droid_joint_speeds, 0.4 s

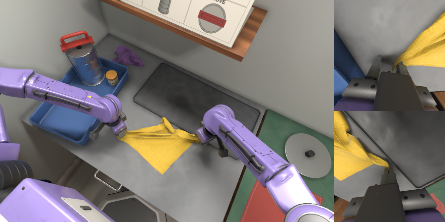R joints 112 22 53 91 -47 -74 16, 523 -96 54, 0 0 -100, 87 -49 0, 2. L joints 108 64 53 130 -75 -82 73, 375 229 14, 0 1 -100, -28 -96 -2, 44. Torso joints 684. Base. Camera 219 -79 798, 40 22 -89, 55 -84 4

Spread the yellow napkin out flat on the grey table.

[0.00, 0.00, 0.00, 0.00, 0.00, 0.00, 0.00, 1.00, 0.00, 0.03, -0.01, 0.00, 0.00, 0.00, -0.02, 0.53, 0.000, 0.000, 0.000, 0.000]
